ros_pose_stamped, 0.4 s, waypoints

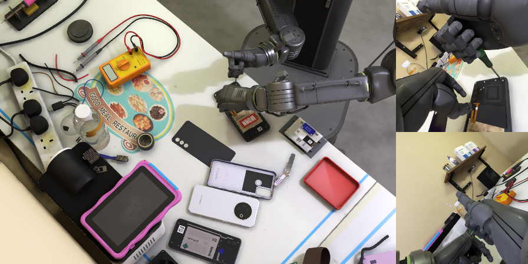R 405 -115 132, 100 -3 9, -4 -99 11, 0, tips 57 79 67, 19 37 50, 4 35 44, -10 35 40, -24 34 48. L 425 -117 38, 0 -20 -98, 0 98 -20, 6, tips 12 -26 104, 13 -52 106, 5 -36 63, -8 -34 56, -18 -33 50. Base. Camera 1045 67 1380, -36 -16 -92, -34 94 -3
right_pose: {position: {x: 0.4046, y: -0.1147, z: 0.1320}, orientation: {x: 0.676, y: 0.027, z: 0.735, w: 0.051}}
right_gripper: {position: 0.0000}
right_thumb: {thumb_x: 0.0575, thumb_y: 0.0785, thumb_z: 0.0671}
right_index: {index_x: 0.0187, index_y: 0.0365, index_z: 0.0498}
right_middle: {middle_x: 0.0042, middle_y: 0.0352, middle_z: 0.0438}
right_ring: {ring_x: -0.0103, ring_y: 0.0348, ring_z: 0.0399}
right_little: {little_x: -0.0237, little_y: 0.0339, little_z: 0.0475}
left_pose: {position: {x: 0.4254, y: -0.1166, z: 0.0378}, orientation: {x: 0.001, y: -0.995, z: 0.103, w: 0.001}}
left_gripper: {position: 0.0057}
left_thumb: {thumb_x: 0.0125, thumb_y: -0.0260, thumb_z: 0.1042}
left_index: {index_x: 0.0128, index_y: -0.0522, index_z: 0.1055}
left_middle: {middle_x: 0.0053, middle_y: -0.0364, middle_z: 0.0628}
left_ring: {ring_x: -0.0081, ring_y: -0.0340, ring_z: 0.0557}
left_little: {little_x: -0.0180, little_y: -0.0326, little_z: 0.0501}
base: {forward: 0.0000, left: 0.0000, turn_left: 0.000}

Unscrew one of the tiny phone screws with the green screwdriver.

right_pose: {position: {x: 0.4045, y: -0.1145, z: 0.1307}, orientation: {x: 0.676, y: 0.026, z: 0.735, w: 0.051}}
right_thumb: {thumb_x: 0.0541, thumb_y: 0.0806, thumb_z: 0.0671}
right_index: {index_x: 0.0188, index_y: 0.0380, index_z: 0.0473}
right_middle: {middle_x: 0.0040, middle_y: 0.0375, middle_z: 0.0443}
right_ring: {ring_x: -0.0107, ring_y: 0.0366, ring_z: 0.0391}
right_little: {little_x: -0.0238, little_y: 0.0347, little_z: 0.0465}
left_pose: {position: {x: 0.4256, y: -0.1165, z: 0.0376}, orientation: {x: 0.001, y: -0.995, z: 0.102, w: 0.002}}
left_gripper: {position: 0.0058}
left_thumb: {thumb_x: 0.0125, thumb_y: -0.0259, thumb_z: 0.1042}
left_index: {index_x: 0.0125, index_y: -0.0526, index_z: 0.1051}
left_middle: {middle_x: 0.0052, middle_y: -0.0366, middle_z: 0.0622}
left_ring: {ring_x: -0.0089, ring_y: -0.0341, ring_z: 0.0553}
left_little: {little_x: -0.0179, little_y: -0.0327, little_z: 0.0494}
base: {forward: 0.0000, left: -0.0002, turn_left: 0.000}
